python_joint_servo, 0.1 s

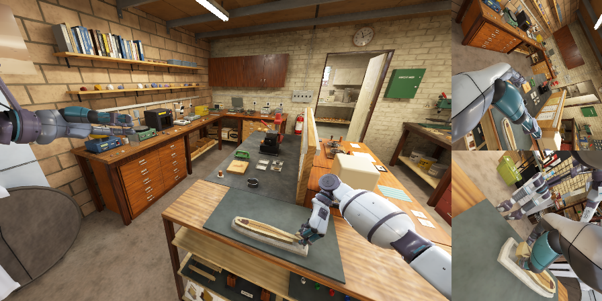R joints 62 40 -51 71 103 -107 -142, 669 -255 83, 13 42 -90, -95 30 0, 21, tips 22 30 153, 22 86 154, 9 56 78. L joints 30 58 23 136 71 -78 120, 532 336 592, 55 -82 -14, -75 -57 35, 119, tips 21 14 152, 30 -130 154, 6 -130 154. Torso joints 563. Camera 127 11 700, 91 11 -39, 12 -99 0
right.servo_j([1.076, 0.692, -0.887, 1.244, 1.795, -1.865, -2.478])
right.gripper.move(0.021)
right.move_thumb(0.022, 0.030, 0.153)
right.move_index(0.022, 0.086, 0.154)
right.move_middle(0.009, 0.056, 0.078)
left.servo_j([0.522, 1.010, 0.409, 2.365, 1.245, -1.361, 2.099])
left.gripper.move(0.119)
left.move_thumb(0.021, 0.014, 0.152)
left.move_index(0.030, -0.130, 0.154)
left.move_middle(0.006, -0.130, 0.154)
torso.move(0.563)

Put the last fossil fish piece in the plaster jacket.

right.servo_j([1.073, 0.693, -0.882, 1.244, 1.797, -1.859, -2.488])
right.gripper.move(0.006)
right.move_thumb(0.023, 0.040, 0.151)
right.move_index(0.024, 0.075, 0.152)
